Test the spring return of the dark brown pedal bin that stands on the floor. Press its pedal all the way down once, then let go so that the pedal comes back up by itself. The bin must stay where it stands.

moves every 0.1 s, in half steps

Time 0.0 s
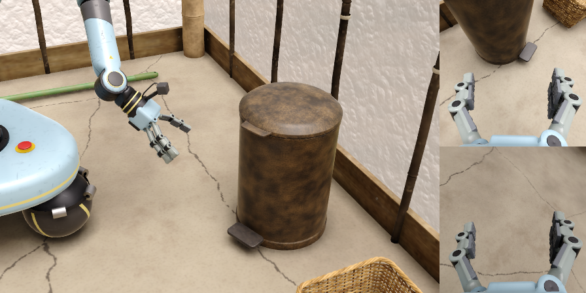C534 R331664380564557448462465414104e262613480 L475686539575564484476503403104e413589597

hold
R500508502 L500506502
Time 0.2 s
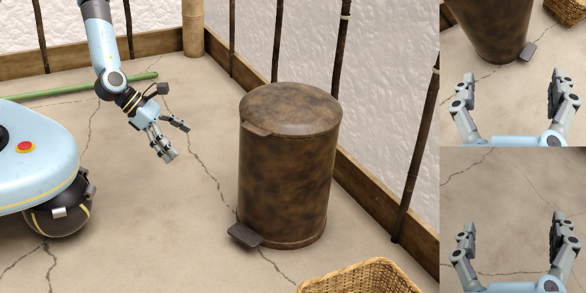C534 R331664380564557448462465414104e262613480 L475686539575564484476503403104e413589597

R498524502e500516500 L498520504e500514498
R498540504502500500500e496532498 L498534504502500500500e502528496
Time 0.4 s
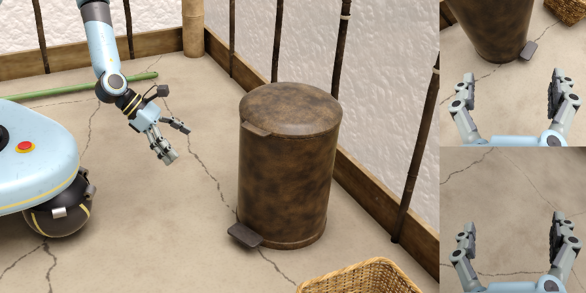C534 R331667381564557448462465414104e262614480 L475689540575565484476503403104e413591596

R498544502e492540497 L498540502e506534495
R500530498e493534495 L502534496e506530495
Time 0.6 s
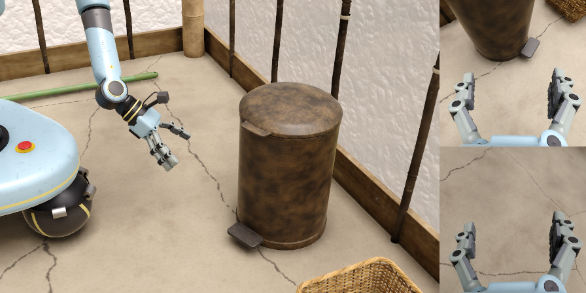C534 R331671381564558449462466414104e262618479 L475693540575565485476504403104e413594596

R502512496498500500500e496520496 L501520494498500500500e504520496
R502500496
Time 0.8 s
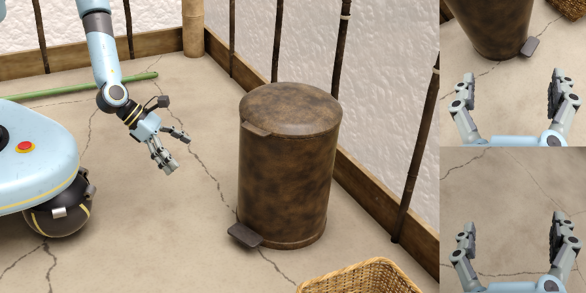C534 R331673381564557449462466414104e261621479 L475695539575565484476504403104e413597595

R502496498498500500500
R500500500 L500500502
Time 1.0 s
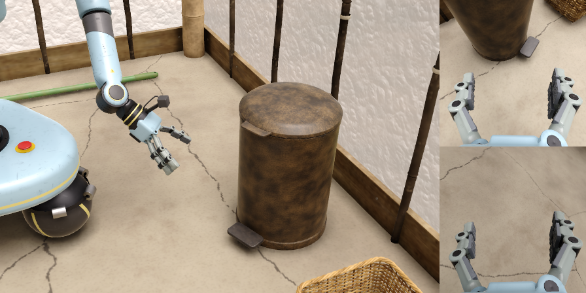C534 R332672380564557448462465414104e261621479 L475695539575565484476503403104e413597595

hold
E457500
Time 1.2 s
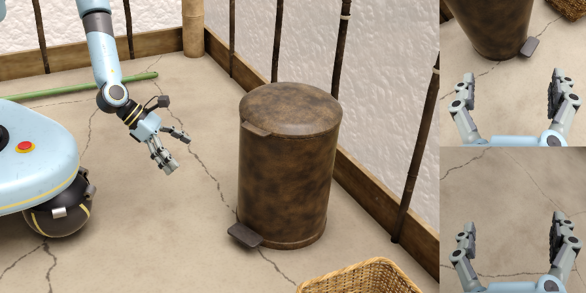C534 R332672380564557448462465414104e261621479 L475695539575565484476503403104e413597595

hold
hold
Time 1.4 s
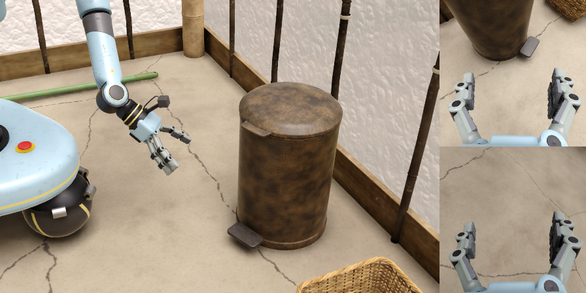C534 R332672380564557448462465414104e261621479 L475695539575565484476503403104e413597595

hold
hold
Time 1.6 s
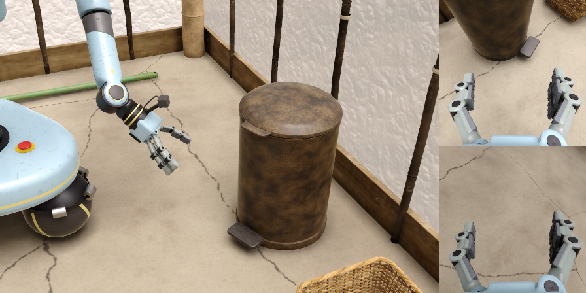C534 R332672380564557448462465414104e261621479 L475695539575565484476503403104e413597595

hold
L501500498500500500460
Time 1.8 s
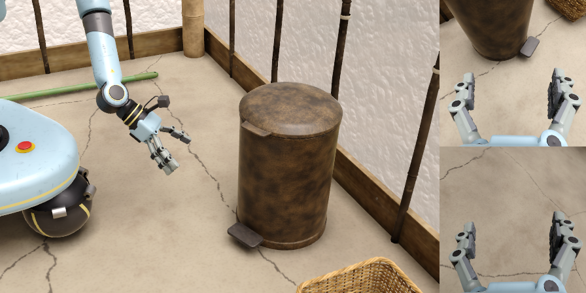C534 R332672380564557448462465414104e261621479 L475695539575565484476503403104e413597595

L508508492502502501460
L518518483505502503460
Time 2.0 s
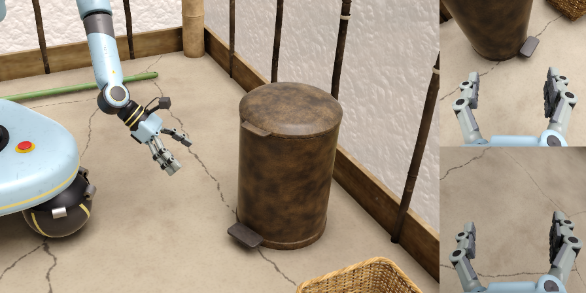C534 R332672380564557448462465414104e261621479 L476696538574565484476504403094e414597595

L535536468510504508460
L548550455514508513460
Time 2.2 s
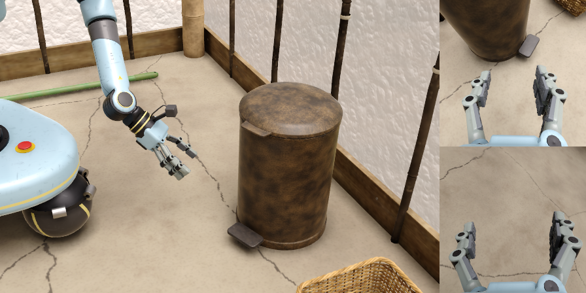C534 R331672380564557448462465414104e261621479 L480701534572568486474508404060e417601592

L557558447516510515460
L559558448516508515460
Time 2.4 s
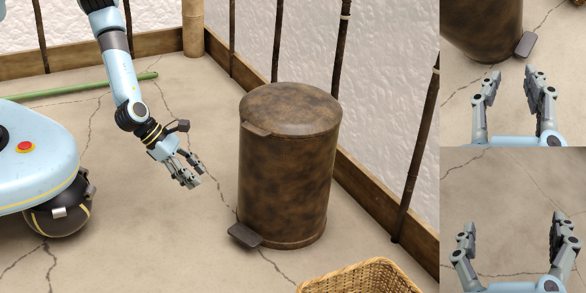C534 R332672380564557448462465414104e261621479 L487707529568572487470512405031e422606586

L559558448516508515462
L560556450517508516500
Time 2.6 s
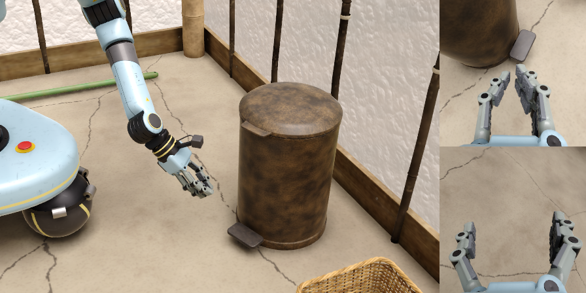C534 R332672380564557448462465414104e261621479 L491712525565575489468515406009e426611579

L563556455517510516500
L566554461517510516500
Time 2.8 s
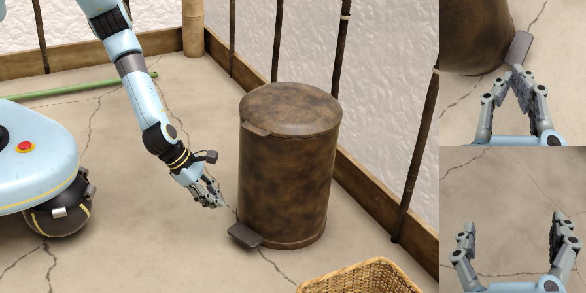C534 R332672380564557448462465414104e261621479 L500720519559580493463519409000e431616570

L563548472514506513500
L557540481511504512500
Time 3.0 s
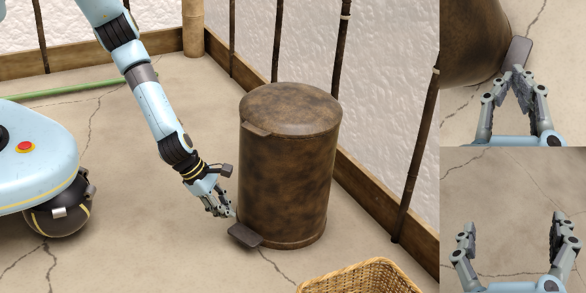C534 R332672380564557448462465414104e261621479 L506725516555583495460521411000e436619561

L541528492506502509500
L526516496503500505500
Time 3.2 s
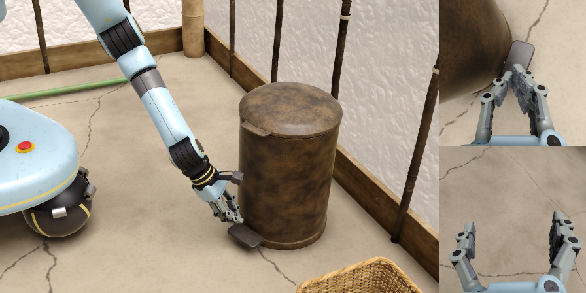C534 R332672380564557448462465414104e261621479 L510727515553585497459522412000e440620555

L511506501
hold
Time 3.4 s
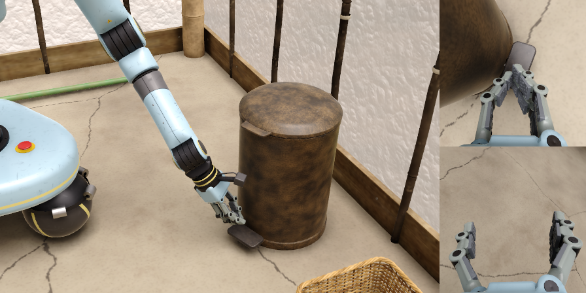C534 R332672380564557448462465414104e261621479 L511728515552585497459522412000e441621553

hold
hold
L500502500
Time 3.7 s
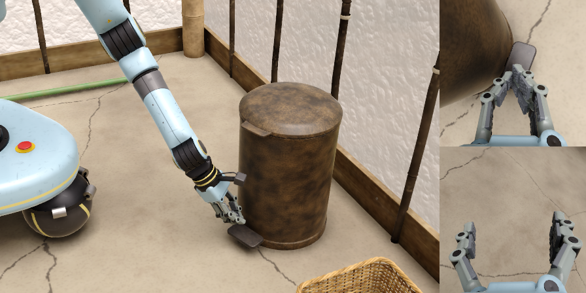C534 R332672380564557448462465414104e261621479 L511728515552585497459522412000e441621553

L500508498
L498512499
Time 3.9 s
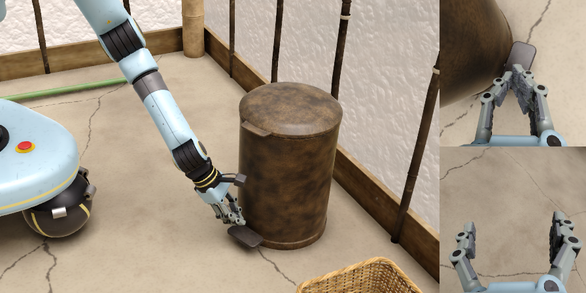C534 R332672380564557448462465414104e261621479 L511729515552585497459522412000e441621552

L498512500
L499510502
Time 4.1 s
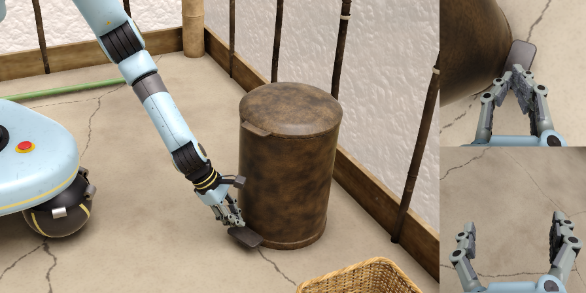C534 R332672380564557448462465414104e261621479 L511730515552585497459522412000e441621551

L500510498
L498512499
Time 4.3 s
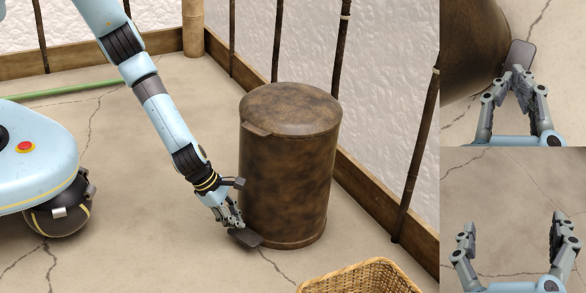C534 R332672380564557448462465414104e261621479 L511731515552585497459522412000e441622550

L498512500
L500510502
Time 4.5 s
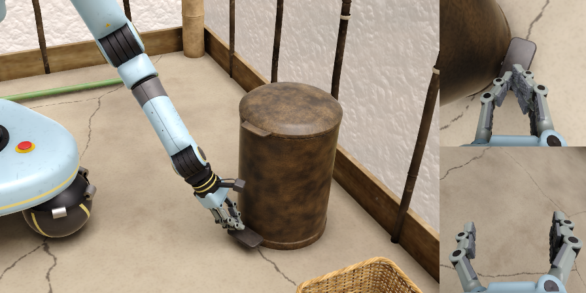C534 R332672380564557448462465414104e261621479 L511732515552585497459522412000e441622548

L502510500
L500510500
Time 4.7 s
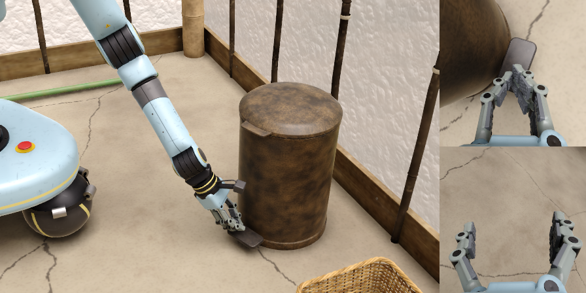C534 R332672380564557448462465414104e261621479 L511733515552585497459522412000e441623547

L498514500
L498516500
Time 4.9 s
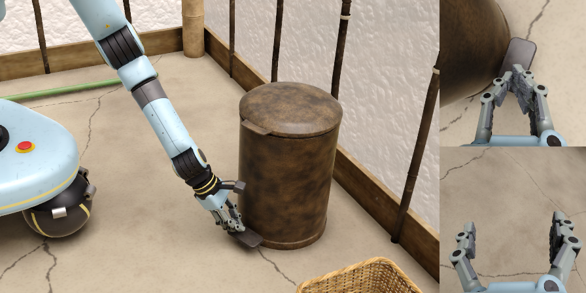C534 R331672380564557448462465414104e261621479 L511734515552585497459522412000e441623546

L498520500
L498522500
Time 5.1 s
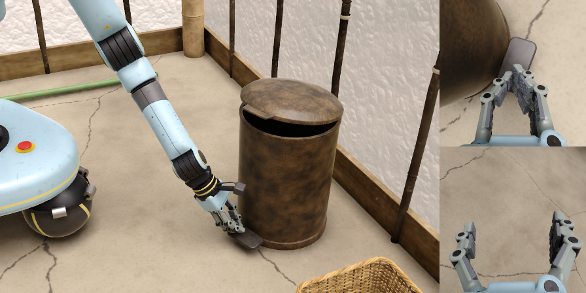C534 R331673380564557448462465414104e261621479 L511735515552585497459522412000e441623544

L498522500
L498520500
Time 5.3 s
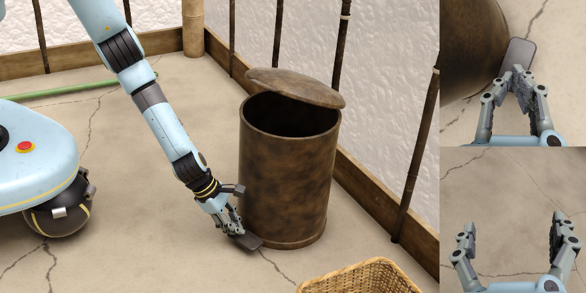C534 R331673380564557448462465414104e261621479 L511737515552585497459522412000e441623542

L498520500
L498520500
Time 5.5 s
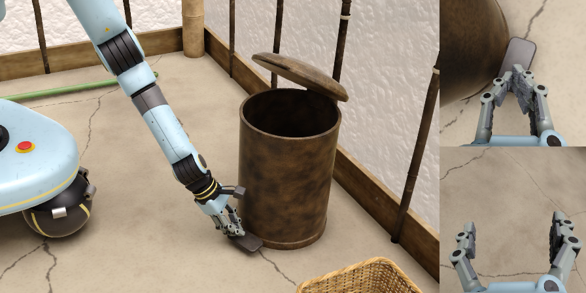C534 R331673380564557448462465414104e261621479 L511738515552585497459522412000e442624540

L498520500
L500518500
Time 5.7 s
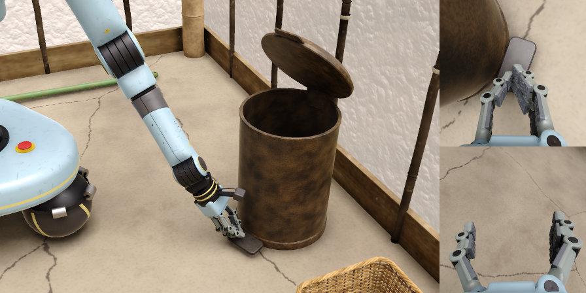C534 R331673380564557448462465414104e261621479 L511740515552585497459522412000e442624537

L498516500
L500516500
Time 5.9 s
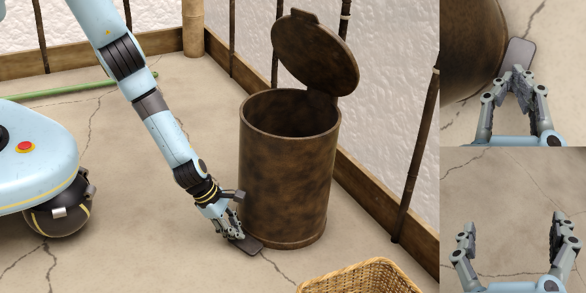C534 R331672380564557448462465414104e261621479 L511741515552585497459522412000e443624534

L500516500
L498516500
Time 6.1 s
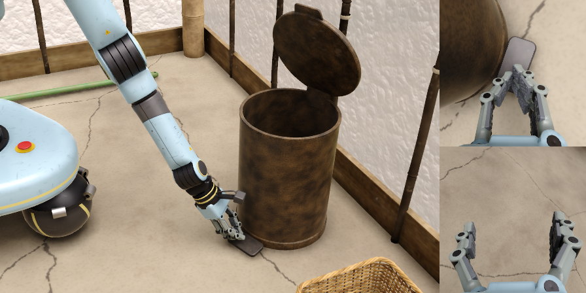C534 R331672380564557448462465414104e261620479 L511741515552585497459523412000e445623528

L498502500e493504522
R502498500 L498506500500500500500e497500505
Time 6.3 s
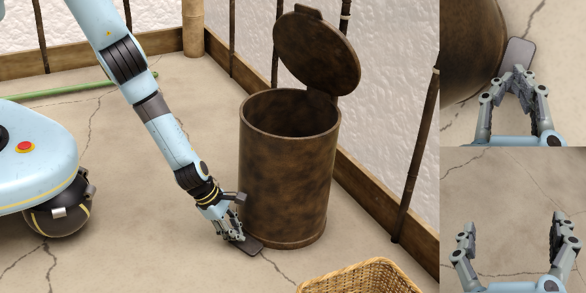C534 R331673380564557448462465414104e261621479 L511741515551586498458522412000e445623528

hold
hold
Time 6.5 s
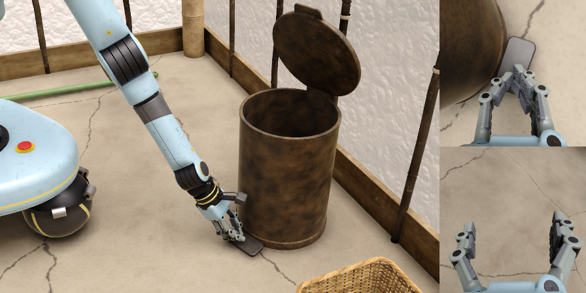C534 R331673380564557448462465414104e261620479 L511742515551586498458523412001e447622525

R502498500 L498504500
hold
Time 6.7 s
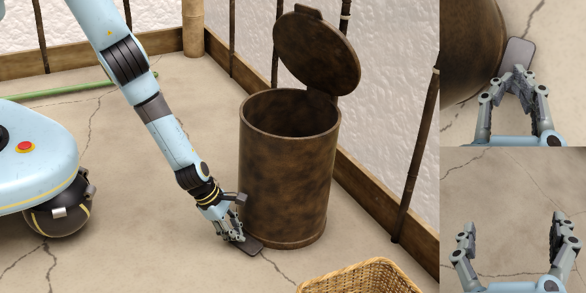C534 R331673380564557448462465414104e261621479 L512742515551586498458523412002e447622524

hold
hold
